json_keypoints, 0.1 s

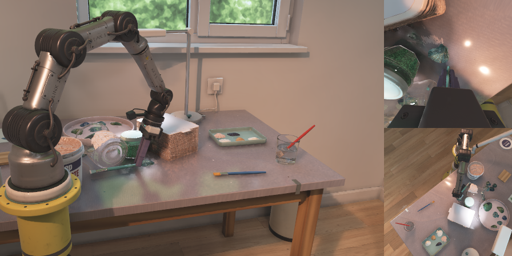R 399 21 24, -27 20 -94, -59 -81 0, 7. Camera -459 -617 541, 83 43 -34, 47 -88 4
{"arm": {"points": [431.2, -3.1, 137.4, 406.5, 31.9, 24.5, 390.6, 10.0, 24.4]}}

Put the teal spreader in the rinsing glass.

{"arm": {"points": [429.6, -15.3, 160.9, 407.6, 15.0, 46.5, 396.0, -1.3, 46.1]}}
